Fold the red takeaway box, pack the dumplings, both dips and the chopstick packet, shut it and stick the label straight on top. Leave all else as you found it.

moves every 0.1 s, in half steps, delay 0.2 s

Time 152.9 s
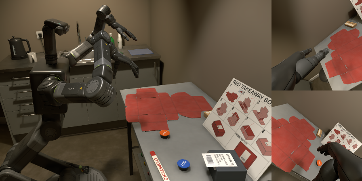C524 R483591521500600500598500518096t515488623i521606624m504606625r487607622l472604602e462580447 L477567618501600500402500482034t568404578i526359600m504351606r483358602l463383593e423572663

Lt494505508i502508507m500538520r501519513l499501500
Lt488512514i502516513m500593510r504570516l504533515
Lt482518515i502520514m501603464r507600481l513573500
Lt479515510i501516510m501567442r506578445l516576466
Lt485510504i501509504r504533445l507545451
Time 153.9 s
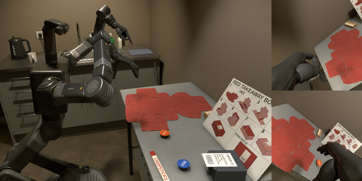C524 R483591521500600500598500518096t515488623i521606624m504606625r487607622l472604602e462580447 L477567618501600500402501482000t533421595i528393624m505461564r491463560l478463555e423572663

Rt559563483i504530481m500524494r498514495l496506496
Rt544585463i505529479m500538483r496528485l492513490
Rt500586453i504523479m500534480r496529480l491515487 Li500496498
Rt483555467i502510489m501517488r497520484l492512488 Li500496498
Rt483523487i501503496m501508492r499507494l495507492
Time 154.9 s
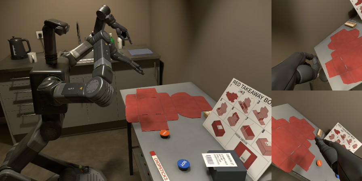C524 R483591521500600500598500518007t555596584i528632609m504605626r484616617l462611597e462580447 L477567618501600500402501482000t533422594i528394624m505460564r491463559l478462554e423572663

Rt485490504i501491504r504467445l507455451
Rt492495501i500498500l505490467
Rt498497500i500499500m500500493l504501490
R500500500t499497501i500501499m500501495r499501495l502501495 L500500500
R515520498500500503500t500498500e494504489 L516530503500500503500e492508509
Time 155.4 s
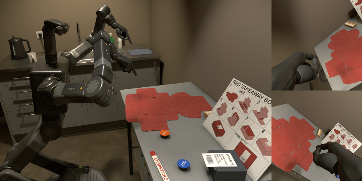C524 R483591521500600500598500518000t533580594i528608623m505539568r491536562l478536558e462580447 L477567618501600500402501482000t533422594i528394624m505460564r491463559l478462554e423572663

R538546494499500504500r500500498l500500498e485506475 L540568509499500504500e481512518
R555566490499500507500t499500500r500500499l500500499e483510471 L554594514499500507500e474512522
R559570492499500507500e489522479 L562600515499500507500e485518516
R559570492499500507500r500501500e499532489 L560600514499500507500e503530508
R556572492499500507500e504538496 L562604515497498506500
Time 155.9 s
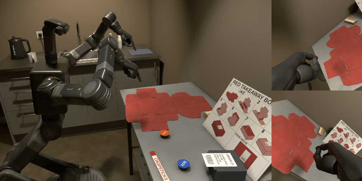C524 R493602520496600499598504518000t533578594i528607624m505540564r490537558l478537554e460582443 L487583621496600500402496482000t533422594i528394624m505460564r491463559l478462554e419575667

R558570493499500507500e506534500 L559600516497498506500
R556570492497500506500e506534500 L559600516499500507500
R558570490499500504500e509542505 L559598513499500507500
R556570492500500506500 L559598513499500507500e528552487
R558570493499500507500 L560600514497500506500
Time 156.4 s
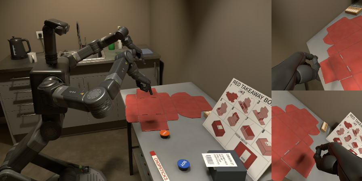C524 R509622518489599498598512519000t532578594i528607624m505540564r490538559l478537554e461591443 L503611625488599498402488481000t533422594i528394624m505460564r491463559l478462554e424585666

R558570493499498507500 L559602516497500506500
R558570493497498506500 L559600516499498507500
R558570490497500506500 L559600516499498507500
R555570493500500506500 L559596513500500506500
R552570493500500506500 L556594513499500504500
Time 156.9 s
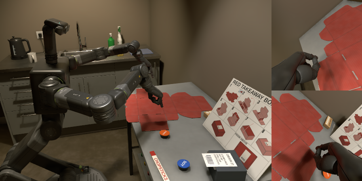C524 R523640516482598496596519519000t532578594i528607624m505540564r490538559l478537554e464599447 L518637628481598496404481481000t533422594i528394624m505460564r491463559l478462554e432597660

R541570497 L543586509500500503500e530530467
R528568499 L529578507
R513546501 L513552504
R504518501
hold
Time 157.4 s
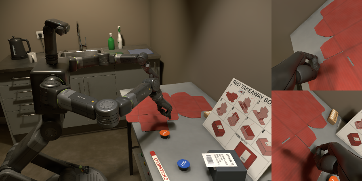C524 R531655515479598496596521519000t532578594i528607624m505540564r490538559l478537554e466607451 L527655630479598496404479481000t533422594i528394624m505460564r491463559l478462554e438605653

L497496500
hold
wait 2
R497496500 L499496499
R496494499 L496494499
hold
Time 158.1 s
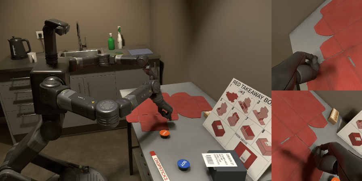C524 R531655515480598496596520519000t532578594i528607624m505540564r490538559l478537554e466607451 L527655630479598496404479481000t533422594i528394624m505460564r491463559l478462554e438605653

L497496500
hold
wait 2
R497500500 L497500500
R497502500 L497502500
L497502500
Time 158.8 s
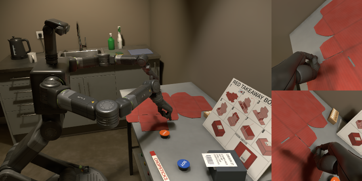C524 R531655515480598496596520519000t532578594i528607624m505540564r490538559l478537554e466607451 L527655630480598496404479481000t533422594i528394624m505460564r491463559l478462554e438605653

R497502500 L497502500
R497502500 L497502500
R497502500 L497502500
R500502500 L499502499
R499502499 L499502499
